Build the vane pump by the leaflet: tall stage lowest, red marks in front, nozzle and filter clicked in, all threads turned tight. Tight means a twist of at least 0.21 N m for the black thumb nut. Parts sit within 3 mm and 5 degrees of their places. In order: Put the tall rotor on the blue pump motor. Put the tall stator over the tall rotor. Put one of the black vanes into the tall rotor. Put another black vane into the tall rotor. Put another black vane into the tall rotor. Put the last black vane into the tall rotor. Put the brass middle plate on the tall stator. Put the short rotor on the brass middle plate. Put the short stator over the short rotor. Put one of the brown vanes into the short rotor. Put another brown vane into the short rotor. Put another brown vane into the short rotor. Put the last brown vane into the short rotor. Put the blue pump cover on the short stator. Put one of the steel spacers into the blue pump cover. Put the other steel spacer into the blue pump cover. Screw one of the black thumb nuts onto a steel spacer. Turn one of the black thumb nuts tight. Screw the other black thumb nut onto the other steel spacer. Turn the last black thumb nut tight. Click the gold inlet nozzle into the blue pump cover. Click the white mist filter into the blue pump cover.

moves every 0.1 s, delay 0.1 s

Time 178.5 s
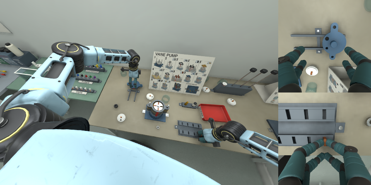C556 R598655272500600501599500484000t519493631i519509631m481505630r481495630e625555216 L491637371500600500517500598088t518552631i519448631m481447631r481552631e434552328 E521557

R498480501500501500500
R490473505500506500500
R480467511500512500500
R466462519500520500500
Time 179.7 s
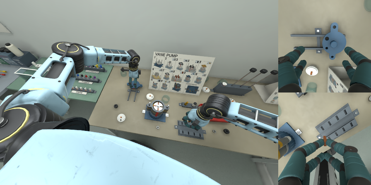C556 R568627290501600500568500427000t519493631i519509631m481505630r481495630e621552239 L491637371500600500517500598088t518552631i519448631m481447631r481552631e434552328 E521557

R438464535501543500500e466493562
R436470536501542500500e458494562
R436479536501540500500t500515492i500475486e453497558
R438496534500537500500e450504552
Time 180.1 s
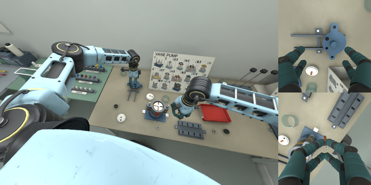C556 R550616301501600500529500404000t519494631i519510631m481505630r481495630e612551258 L491637371500600500517500598088t518552631i519448631m481447631r481552631e434552328 E521557

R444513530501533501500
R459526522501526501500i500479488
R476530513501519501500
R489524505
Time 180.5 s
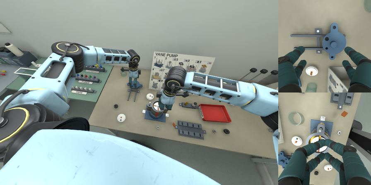C556 R533616311501600499493499400000t519496629i519507630m481505630r481495630e598553272 L491637370500600500517500598088t518552631i519448631m481447631r481552631e434552328 E521557

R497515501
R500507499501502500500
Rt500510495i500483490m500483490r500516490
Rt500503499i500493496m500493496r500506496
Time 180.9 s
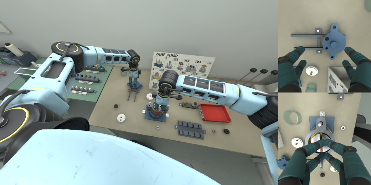C556 R530622312501600499484500401000t519496629i519507630m481505630r481495630e594556274 L491637371500600500517500598088t518552631i519448631m481447631r481552631e434552328 E521557

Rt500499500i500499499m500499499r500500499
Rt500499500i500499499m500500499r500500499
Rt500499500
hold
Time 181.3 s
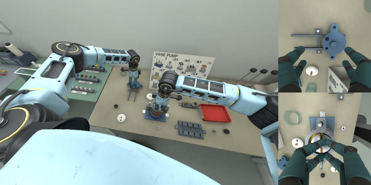C556 R530623312501600500484500401000t519494630i519508630m481506630r481493630e595556274 L491637371500600500517500598088t518552631i519448631m481447631r481552631e434552328 E521557

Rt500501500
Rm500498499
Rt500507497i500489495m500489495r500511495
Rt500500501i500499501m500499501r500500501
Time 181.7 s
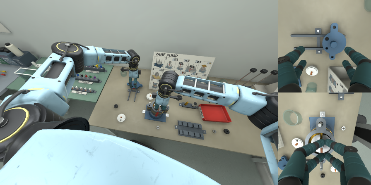C556 R530623312501600500484500401000t519494630i519508630m481507630r481493630e595556274 L491637371500600500517500598088t518552631i519448631m481447631r481552631e434552328 E521557

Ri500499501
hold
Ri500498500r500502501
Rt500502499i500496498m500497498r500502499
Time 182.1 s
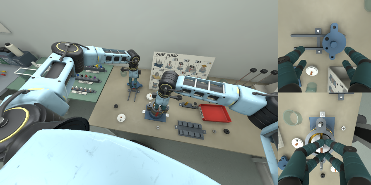C556 R530623312501600500484500401000t519493631i519508631m481507631r481492631e595556274 L491637371500600500517500598088t518552631i519448631m481447631r481552631e434552328 E521557

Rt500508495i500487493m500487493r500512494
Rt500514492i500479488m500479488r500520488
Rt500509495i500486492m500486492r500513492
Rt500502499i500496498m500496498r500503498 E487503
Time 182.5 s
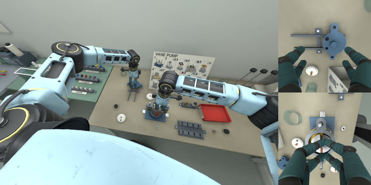C556 R530623312501600500484500401000t519495630i519506630m481505630r481494630e595556274 L491637371500600500517500598088t518552631i519448631m481447631r481552631e434552328 E521557

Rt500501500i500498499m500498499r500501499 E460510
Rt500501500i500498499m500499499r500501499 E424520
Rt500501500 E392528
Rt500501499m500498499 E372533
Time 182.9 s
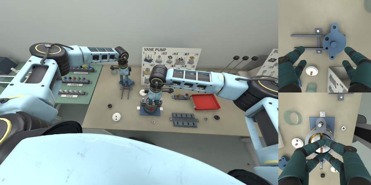C559 R516622317501600500501500400000t519494630i519507630m481506630r481492630e586555291 L468636368500600500500500600088t518552631i519448631m481447631r481552631e419551316 E511559

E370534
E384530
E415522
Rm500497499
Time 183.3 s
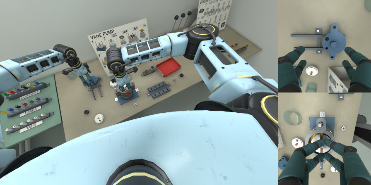C566 R474621318501600501550500414000t519494630i519507630m481506630r481492630e549554329 L407635338500600500451500587088t518552631i519448631m481447631r481552631e390550268 E482567

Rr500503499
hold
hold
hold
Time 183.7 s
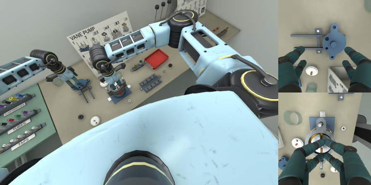C568 R465620315501600501560500420000t519494630i519507630m481506630r481492630e538553335 L396634327500600500441500580088t518552631i519448631m481447631r481552631e388550256 E475569

hold
Rt500502500i500497499
R502495500t500499500i500499499m500499500r500501500
R503486501500501500500t500488502i500511502m500512502r500489502
R511477505t500473502i500526502m500527502r500475502
R526469509500502500500t500469501i500531501m500532501r500470501
R543470514500503500500t500478499
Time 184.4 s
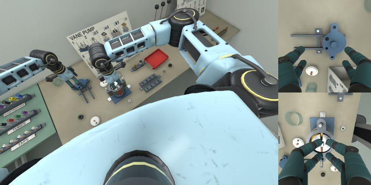C568 R466617315501600501560500420016t519483632i519515632m481514632r481484631e538552335 L396634326500600500440500580088t518552631i519448631m481447631r481552631e388550256 E475569

R558478517500504500500r500487499
R568488519500505500500i500505499r500495499
R573496519499505500500m500502499
R576501518499505500500t500501500
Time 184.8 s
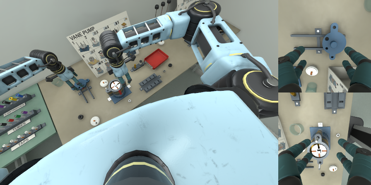C568 R480610320500600501557501418061t519461631i519538632m481538632r481462631e554548337 L396634326500600500440500580088t518552631i519448631m481447631r481552631e388550256 E475569

R576504517499505500500t500501500
R577506516500506499500
R576508515500506499500
R577509514500506499500m500499500
